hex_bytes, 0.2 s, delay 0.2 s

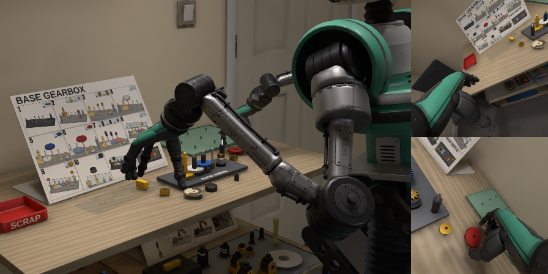R 98 541 1798, 0 100 0, -93 0 38, 42, tips 15 8 124, 15 86 125, 6 44 74, -10 40 66, -21 39 59. L -94 406 1099, 0 100 0, 80 0 -59, 96, tips 15 12 123, 21 -106 124, 4 -106 125, -13 -107 122, -28 -104 102. Base. Camera 580, 0 28 96, 100 0 0

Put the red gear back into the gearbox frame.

7FE801877800800800911800800800800800800800800800800800800800800800800800800800800800000800800800800800800800800800800800800800800800800800800
